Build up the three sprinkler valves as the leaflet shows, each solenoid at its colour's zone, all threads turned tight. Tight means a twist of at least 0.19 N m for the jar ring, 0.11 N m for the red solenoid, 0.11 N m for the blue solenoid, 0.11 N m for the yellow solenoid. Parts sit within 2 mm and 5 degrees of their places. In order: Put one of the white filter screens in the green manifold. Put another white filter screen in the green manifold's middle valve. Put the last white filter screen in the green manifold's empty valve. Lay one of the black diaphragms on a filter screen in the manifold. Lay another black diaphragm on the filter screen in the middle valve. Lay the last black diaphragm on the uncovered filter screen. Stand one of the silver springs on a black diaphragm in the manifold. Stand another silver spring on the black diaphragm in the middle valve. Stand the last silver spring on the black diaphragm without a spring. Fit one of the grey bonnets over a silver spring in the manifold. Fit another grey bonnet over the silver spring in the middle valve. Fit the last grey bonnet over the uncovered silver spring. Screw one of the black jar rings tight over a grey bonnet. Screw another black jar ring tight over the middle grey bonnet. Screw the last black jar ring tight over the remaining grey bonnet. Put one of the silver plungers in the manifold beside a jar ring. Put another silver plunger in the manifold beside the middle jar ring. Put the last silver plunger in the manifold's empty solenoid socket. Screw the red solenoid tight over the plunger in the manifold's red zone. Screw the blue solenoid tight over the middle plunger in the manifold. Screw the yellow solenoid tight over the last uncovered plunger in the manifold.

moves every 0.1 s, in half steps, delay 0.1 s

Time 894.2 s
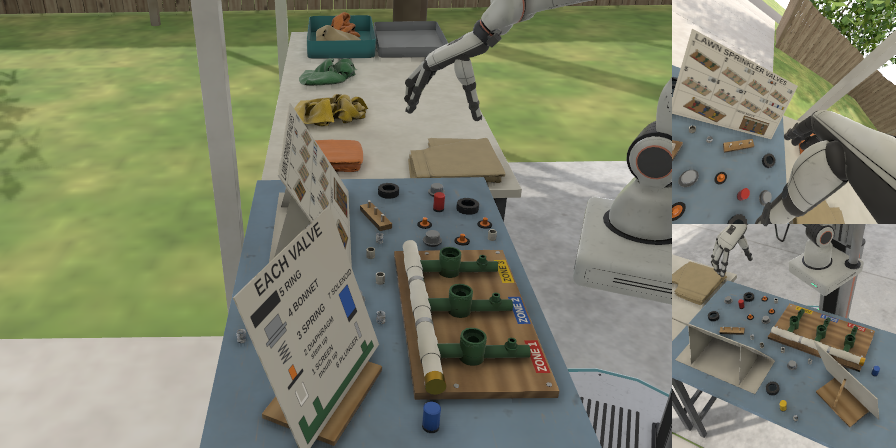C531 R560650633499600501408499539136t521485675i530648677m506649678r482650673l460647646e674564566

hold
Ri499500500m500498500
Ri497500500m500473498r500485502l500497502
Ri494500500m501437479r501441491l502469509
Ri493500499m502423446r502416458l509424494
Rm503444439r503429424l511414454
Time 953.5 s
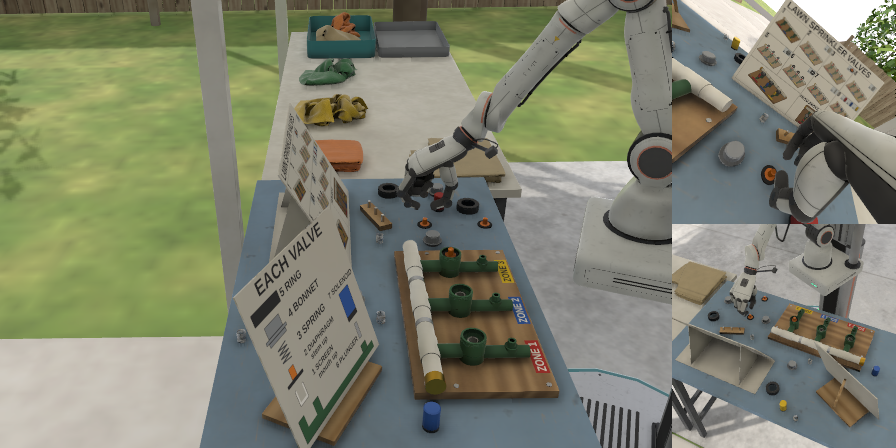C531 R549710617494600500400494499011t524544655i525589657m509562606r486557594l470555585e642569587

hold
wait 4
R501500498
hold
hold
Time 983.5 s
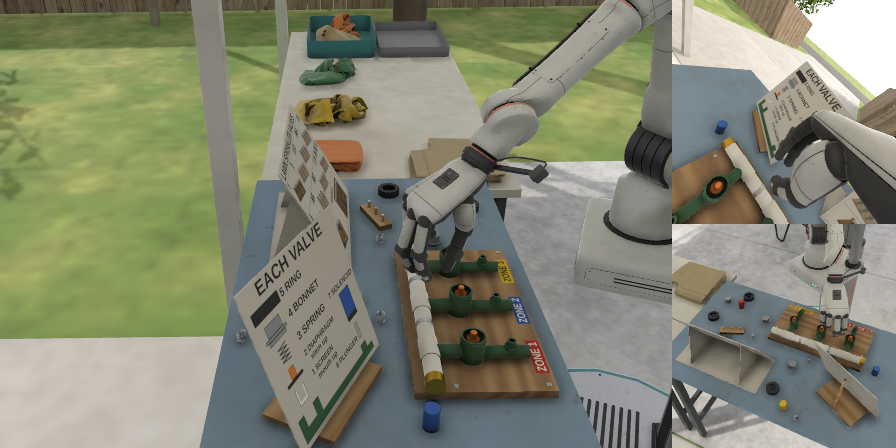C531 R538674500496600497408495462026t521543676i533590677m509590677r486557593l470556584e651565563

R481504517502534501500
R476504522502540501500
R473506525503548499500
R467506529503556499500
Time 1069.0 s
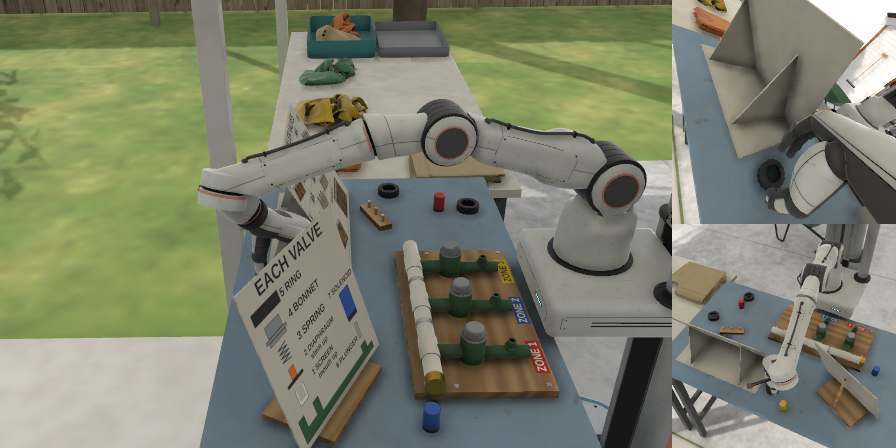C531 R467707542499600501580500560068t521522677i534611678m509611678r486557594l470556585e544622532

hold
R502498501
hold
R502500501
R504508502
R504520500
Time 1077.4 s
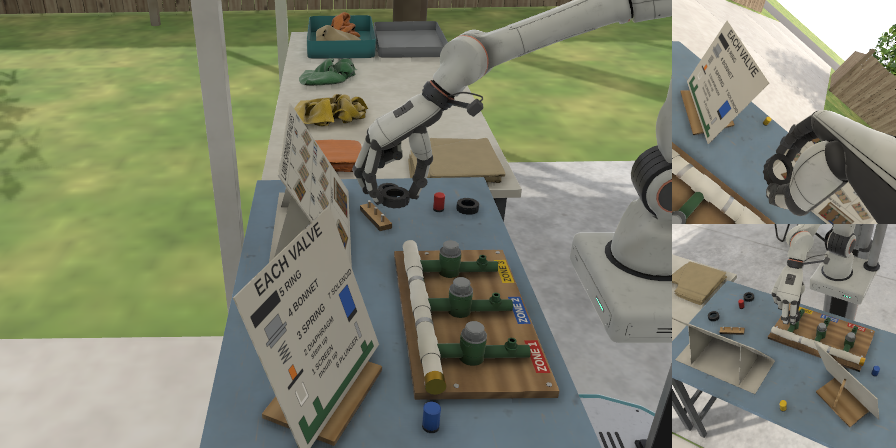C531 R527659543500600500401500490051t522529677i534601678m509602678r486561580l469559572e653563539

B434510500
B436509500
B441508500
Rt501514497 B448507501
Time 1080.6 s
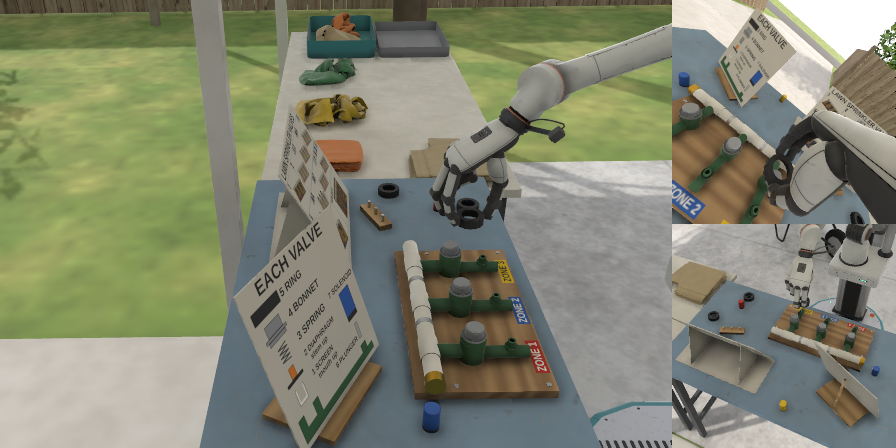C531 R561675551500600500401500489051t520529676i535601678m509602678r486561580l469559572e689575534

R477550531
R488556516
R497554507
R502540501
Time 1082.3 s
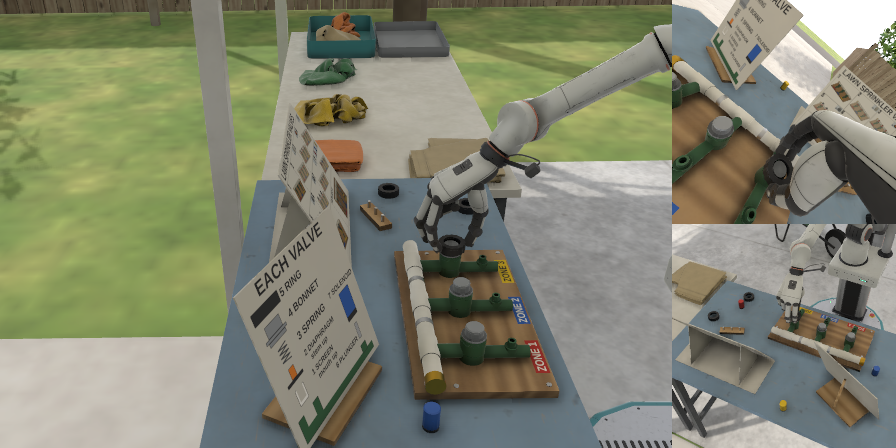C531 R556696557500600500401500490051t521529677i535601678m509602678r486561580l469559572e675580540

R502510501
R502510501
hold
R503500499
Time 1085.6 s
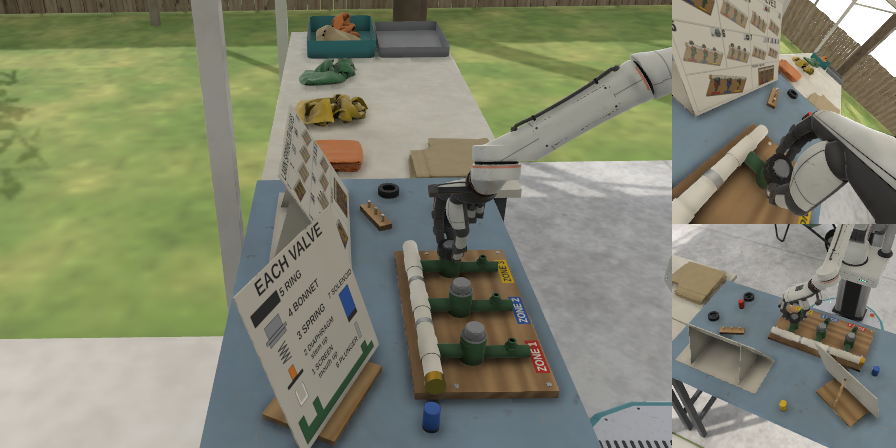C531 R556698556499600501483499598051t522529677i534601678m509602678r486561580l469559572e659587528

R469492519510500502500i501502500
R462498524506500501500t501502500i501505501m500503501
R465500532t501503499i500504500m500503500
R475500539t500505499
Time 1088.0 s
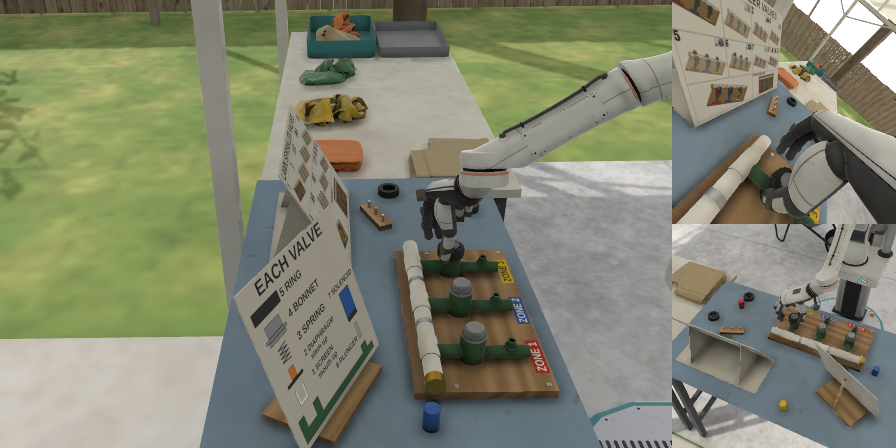C531 R549698560498600507483493598064t525520677i535605678m509605678r487561580l468559572e654591527

R486498544t498509499
R501498549t497508499
R516500545t495506499
R531500541t494503499
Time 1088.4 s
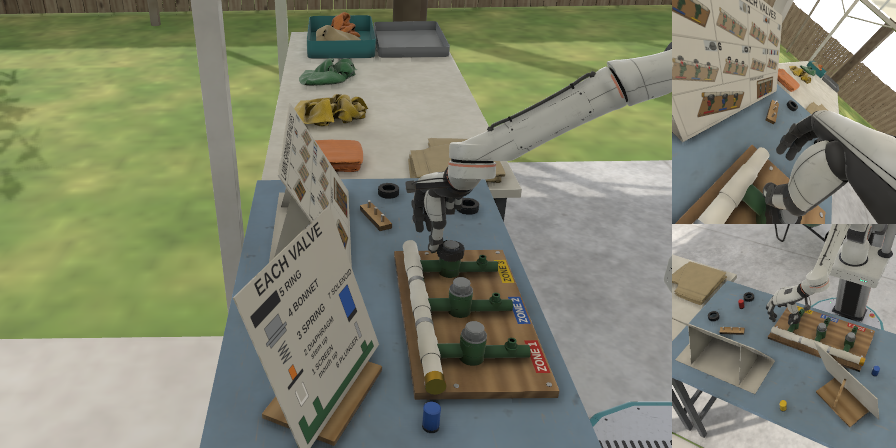C531 R546698569498600507483493598055t528529676i535605678m509605678r486561580l468559572e652593531

R541500530t492500500
R548500516t492496500
R551500500t493494501
R549500485t494492501
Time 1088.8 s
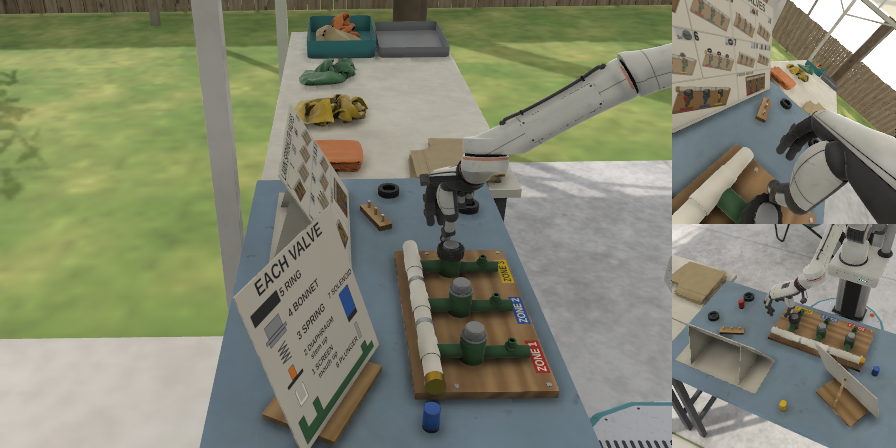C531 R554698575497600507483493598050t522534675i535605678m509605678r486561580l468559572e657589533

R540502470t496490501
R529500461t499489501
R517500455t502489501
R502500453t504490501
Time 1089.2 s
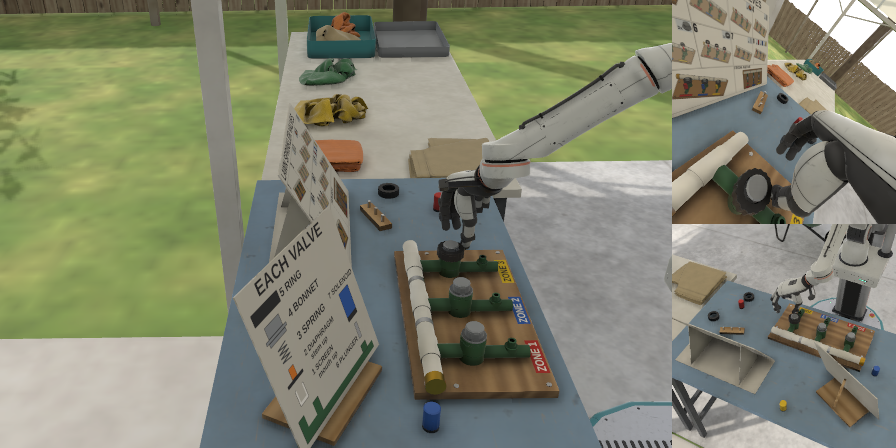C531 R562698569497600507483492598056t515528676i535605678m509605678r486561580l468559572e663585531

R487500456t506493501
R475500464t508497501
R466500473t508500500
R458500485t507503500
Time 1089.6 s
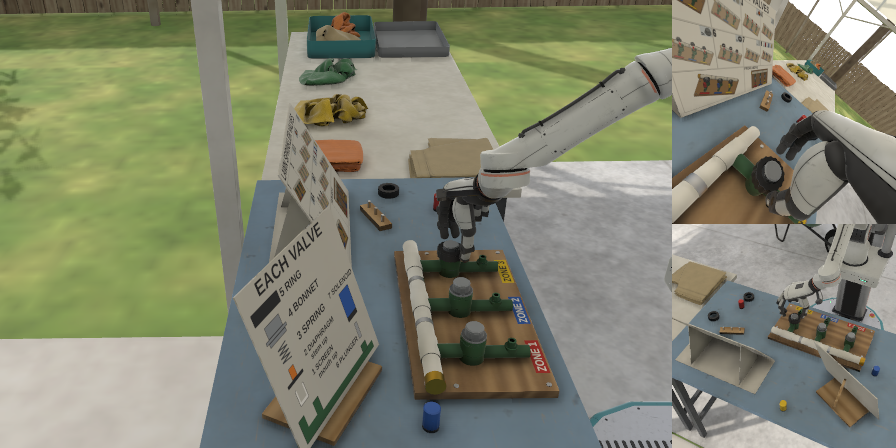C531 R558698560498600507482492598066t519518677i535605678m509605678r486561580l468559572e661586528

R456500499t506506500
R458500514t504507500
R468498527t501507500
R476498537t499508499
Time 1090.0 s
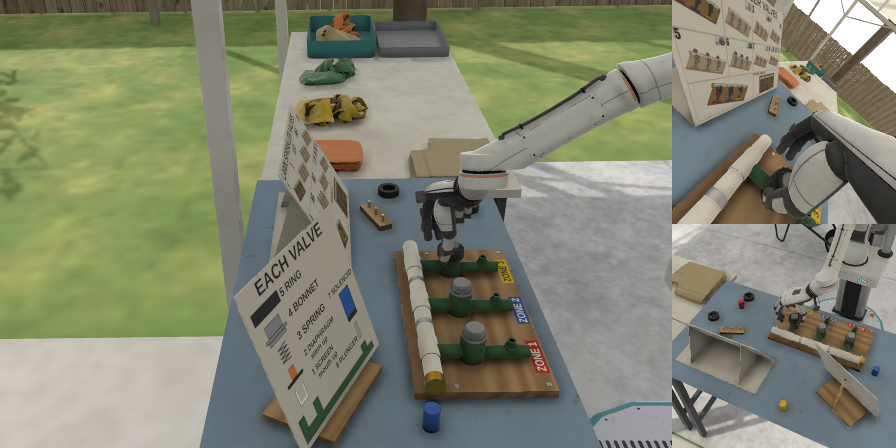C531 R549699560498600507483493598063t526521677i535605678m509605678r486561580l468559572e654591527

R488498545t498508499
R499498548t497508499
R516498545t496505500
R530500540t494503500
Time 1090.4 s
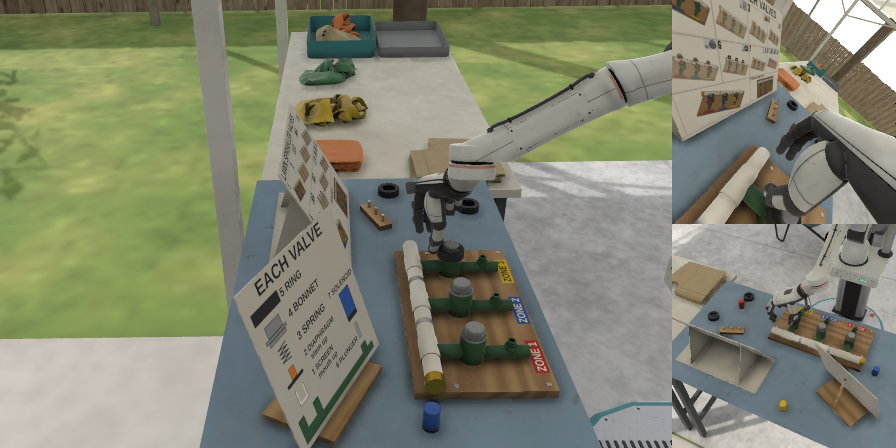C531 R546699569498600507483493598057t528527676i535605678m509605678r486561580l468559572e652593531

R542500529t492501500
R550500517t491497500
R551500500t493494500
R549502485t494492500
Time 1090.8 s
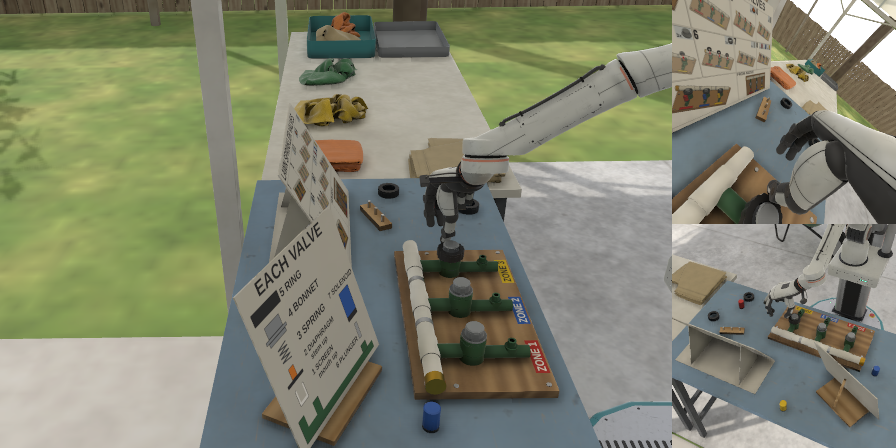C531 R554699575497600507483493598050t521534676i535605678m509605678r486561580l468559572e657589533

R540502470t497490501
R530500459t499489501
R515500454t502489501
R502500453t504491501
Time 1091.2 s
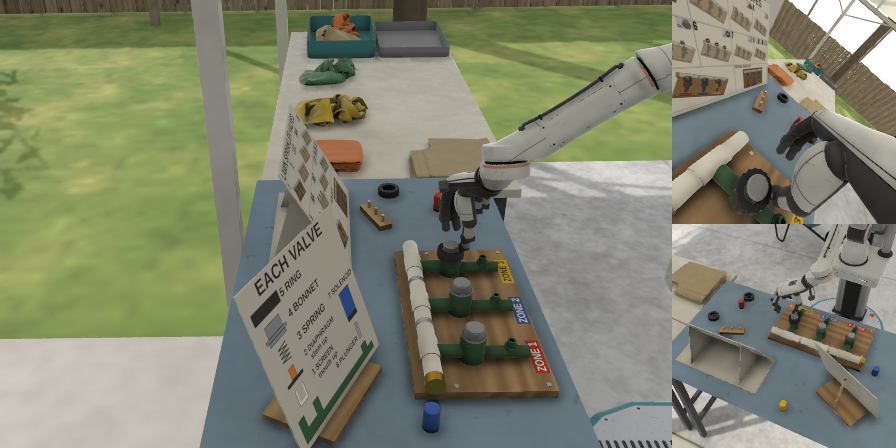C531 R562699569497600507483492598056t515528676i535605678m509605678r486561580l468559572e663585531

R487500456t506493501
R474500461t508497501
R473500468494502499500t508500500
R480502473487500499500t507503500
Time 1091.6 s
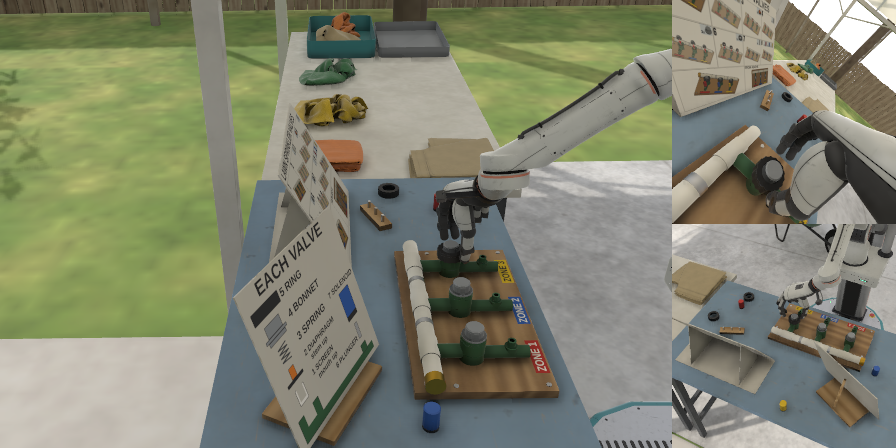C531 R559699561498600507482492598065t517519677i535605678m509605678r486561580l468559572e661586528

R490502484488500497500t503505500i500501500r500500501l501500501
R496500494494500499500t499506500i499501500r500498506l500499502
Rt498505500r500498505l501497507
Rt498504500r500497509l501498505
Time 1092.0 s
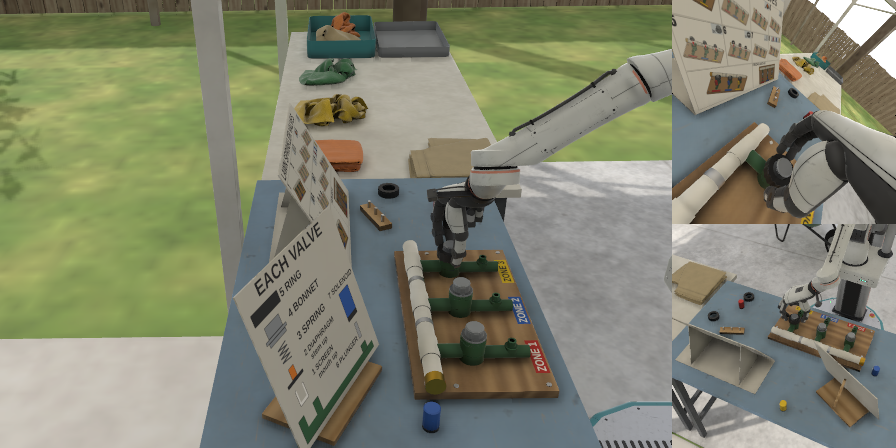C531 R556700556499600501483499598060t523524677i534605678m509605678r486559583l468559574e658588528

Rt499501500i500499500r500498510l502498510
Rt499505500i500495500m500496500l501499507
R502498501500502500500t499505500
R502498501500504500500i500495500m500496500
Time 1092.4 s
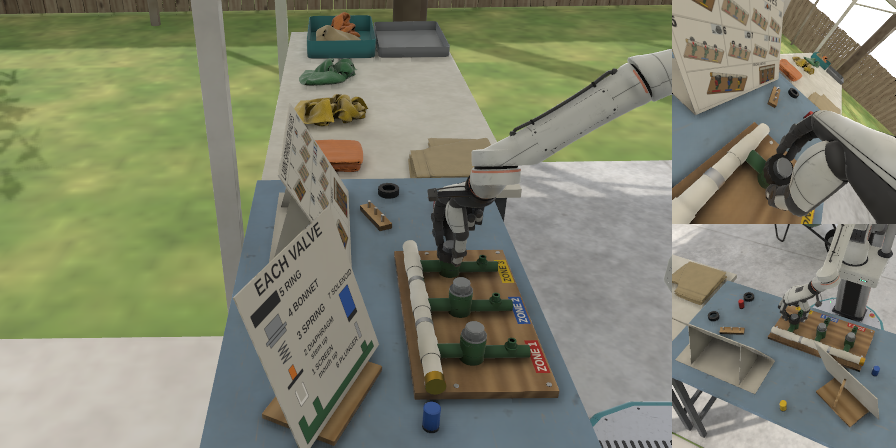C531 R556700556499600501483499598055t522528677i534603678m509604678r486557594l470556584e658588528

R503498499500504500500t500504499i499498500m500499500r500500499
R503498499500512500500t501510498i499496499m500497499r500501496l500500497
R504500500500522500500t502516497i499493498m500494498r500500496l501501496
R504500502500542500500t502516497i499492498m500493498r500500496
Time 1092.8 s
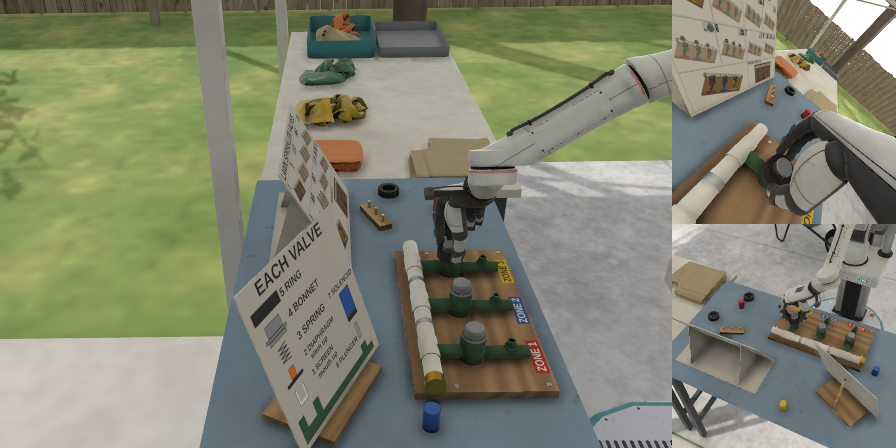C531 R556700556499600501490499600053t521529677i534603678m509603678r486558592l470556583e657589528

R502498501500560500500t501516497i499490498m500492498r500500496l501501496
R502498501500574500500r500500496
R502498501500584500500r500500496l501501497
R502498501498586499500t503516497r499501496l500501497
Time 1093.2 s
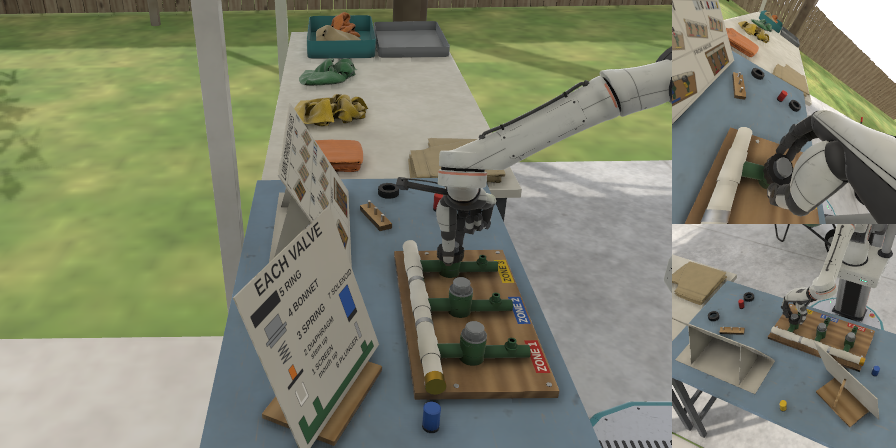C531 R556700556498600501530499595052t520530676i534602678m509603678r486557587l470557579e647597527

R502498501498584499500
R502500501498566499500t506515498i498492499r500501496l500501497
R503502499498546499500
R504502500496526498500t508515498r500501497l500501497
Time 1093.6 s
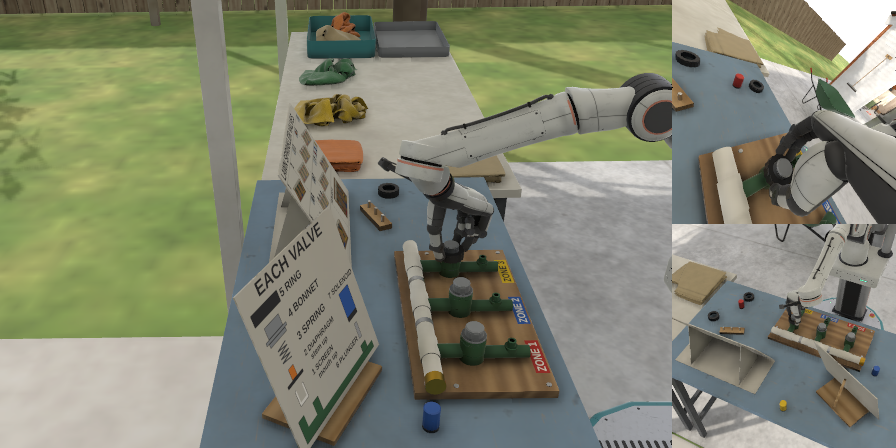C531 R556699557498600502580500560050t517531676i535601678m509603678r486558582l469558575e635611530

hold
Rt511515498r499502498
hold
Rt509513498i498492498m499492498
Rt504506499i499496499m500497499
Rt499500500i500501500m500501500r500499500
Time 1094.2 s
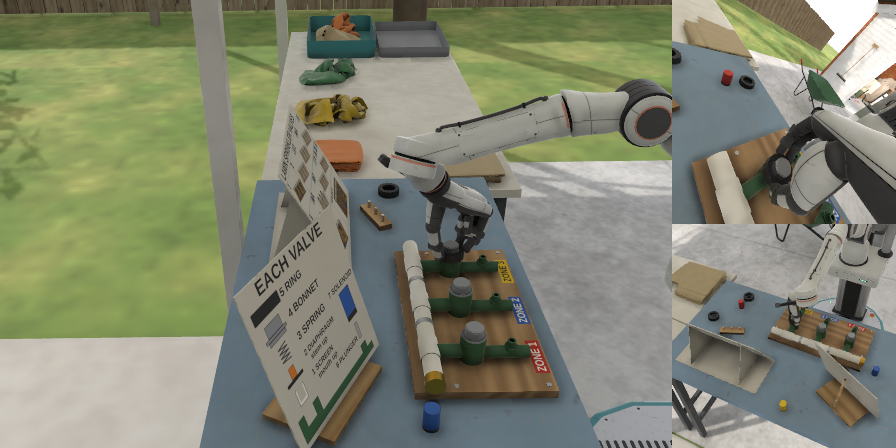C531 R556700556499600501584500554050t518531676i534602678m509603678r486560580l469559572e633614532

Rt500499500
Rt500498500i500502500m500502500
Rt501498500i500502500m500502500
Rt501496500i500504500m500504500
Rt503494500i500505500m500504500r500497504l501498505
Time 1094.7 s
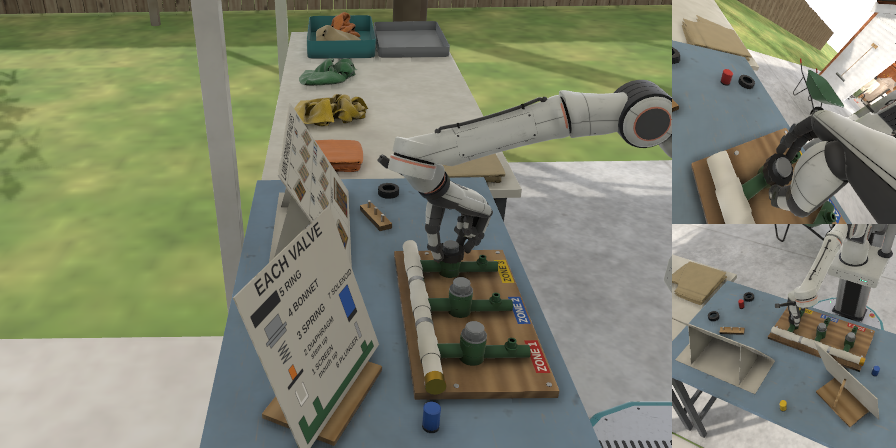C531 R556700556499600501584500553056t517528676i534605678m509605678r486559580l469559572e632615532

R502498501t503495500i499504500r500498509l500498504
Rt503498501r500499507l501497508
Ri499500500r500500504l500499505
Rt501501500r500500503l500500504
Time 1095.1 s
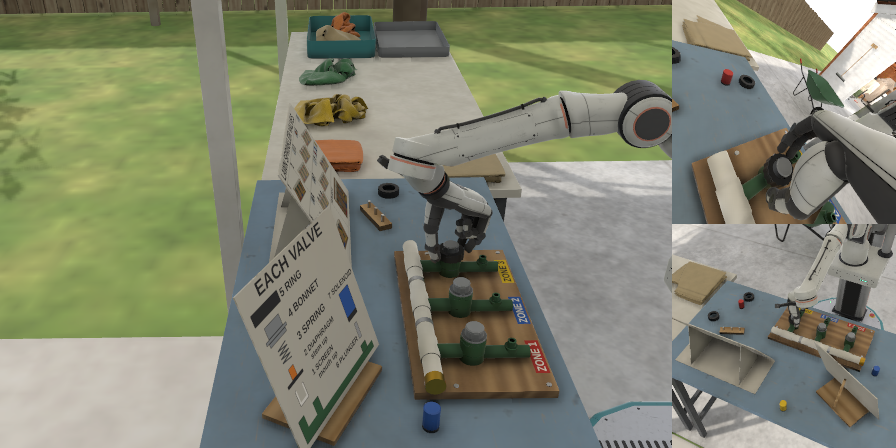C531 R556700557499600501584500554065t520523676i534609678m509609678r486557587l469557577e632615532

Rr500500503l501500502
Rr500500503l501500502
Rr500500503l501500502
Rr500500503l500500502
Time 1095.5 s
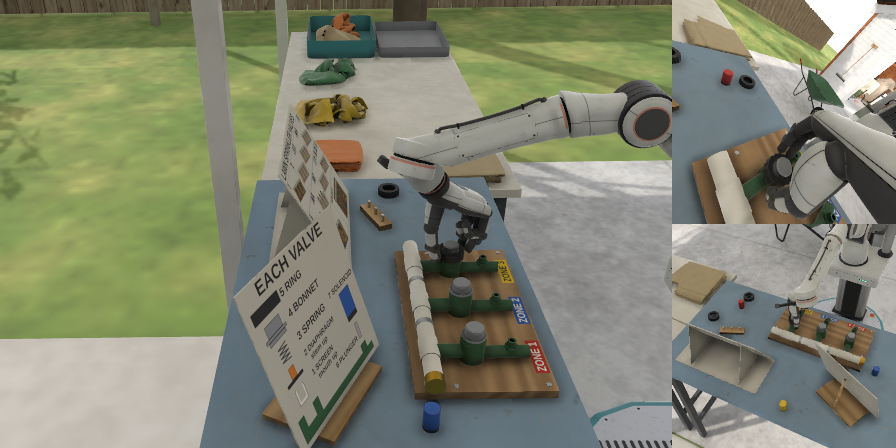C531 R556700557499600501584500554064t521524676i533609678m509609678r486557591l470556583e632615532

hold
R502498501502498501500l500499501
R502498501500488500500
R502498501500476500500
R504496502500458500500l501500500
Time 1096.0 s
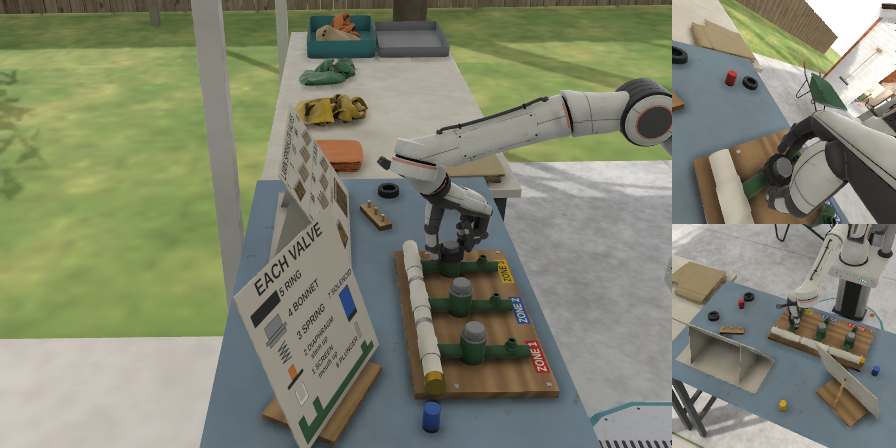C531 R556700557499600501581500559064t521524676i533609678m509609678r486557594l469555584e633614531

R503496499500438500500
R503496499502424501500
R503496499501418503500
R504496500499432502500
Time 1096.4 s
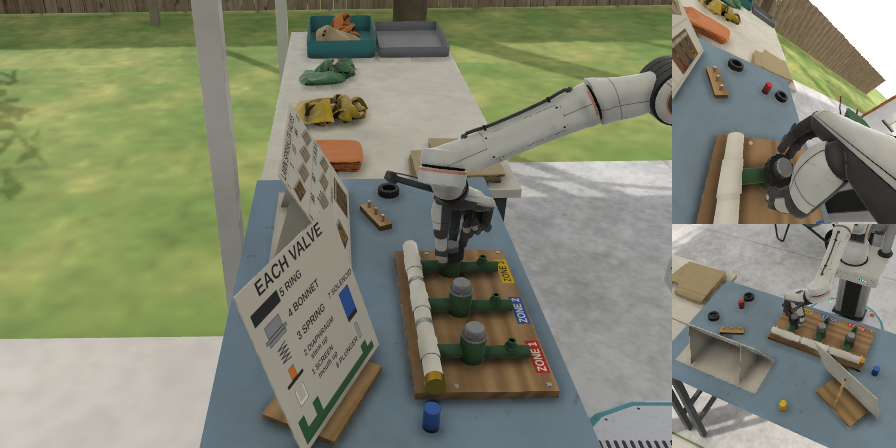C531 R556700557499600501544499590064t521524676i533609678m509609678r486557594l470556584e641603528

R504496500502454501500
R503498499502474501500
hold
hold
